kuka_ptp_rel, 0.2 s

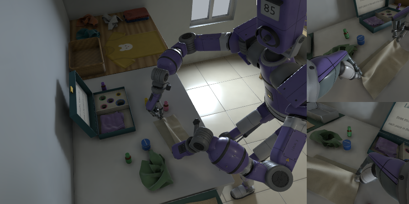R joints 99 46 -78 93 77 -62 45, 548 -123 51, -35 29 -89, 93 16 -32, 0, tips 13 41 125, 17 51 126, 7 45 63, -10 43 56. L joints 70 36 -38 105 56 -86 43, 506 103 49, -35 -28 -89, -94 17 31, 0, tips 11 -44 125, 20 -50 125, 6 -45 63, -10 -43 56. Torso joints 370. Base. Camera 750 624 971, -15 -68 -72, -96 27 -5

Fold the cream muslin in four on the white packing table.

R: PTP_REL {A1 -0.61, A2 -1.42, A3 -0.05, A4 -3.07, A5 0.42, A6 0.49, A7 -1.87}
L: PTP_REL {A1 0.41, A2 -0.87, A3 -0.70, A4 -2.58, A5 -0.29, A6 0.50, A7 -1.25}
